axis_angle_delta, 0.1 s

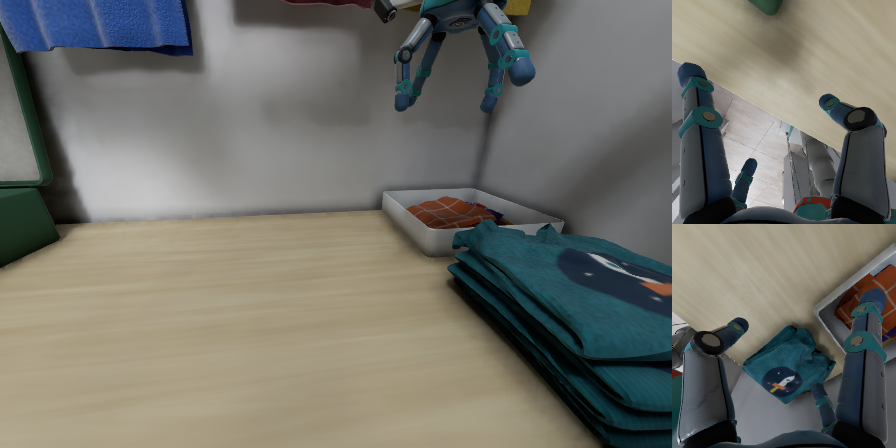R 397 -295 1061, 0 0 -100, -22 -98 0, 100, tips 0 -57 123, 92 0 112, 0 57 123, -96 0 109. L 405 337 1031, 0 -1 -100, 87 -50 0, 99, tips 0 56 123, 94 0 111, 0 -56 123, -96 0 108. Base. Head -25 22. Camera 161 -39 1033, 84 -39 -38, -42 -91 0

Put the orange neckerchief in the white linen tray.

right position: -0.8 1.3 0.1; rotation: 0.32 0.66 0.68 0.6; gripper: 10.0; thumb: 0.0 0.0 0.0; index: 0.4 0.0 -0.4; middle: 0.0 0.0 0.0; ring: 0.0 0.0 0.0
left position: -0.1 0.1 0.2; rotation: -0.08 0.26 0.96 0.2; gripper: 9.9; thumb: 0.0 0.0 0.0; index: 0.3 0.0 -0.3; middle: 0.0 0.0 0.0; ring: 0.0 0.0 0.0
